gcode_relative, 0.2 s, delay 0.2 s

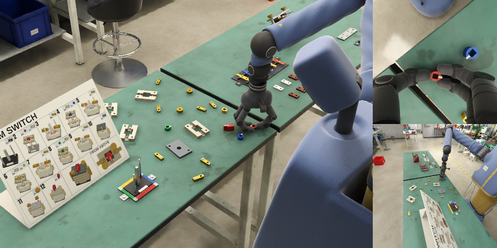R 545 -307 2, -1 0 -100, 58 82 0, 11, tips 0 -20 159, 15 14 160, -15 14 160. Base. Camera -404 939 1236, 57 -54 -62, -69 -72 0

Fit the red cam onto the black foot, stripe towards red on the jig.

G91 G1 X0.3 Y2.2 Z23.2 A-0.3 B-0.3 C0.5 S0.0
M100 (thumb) 0.0 1.6 0.3
M100 (index) 0.0 -1.1 0.1
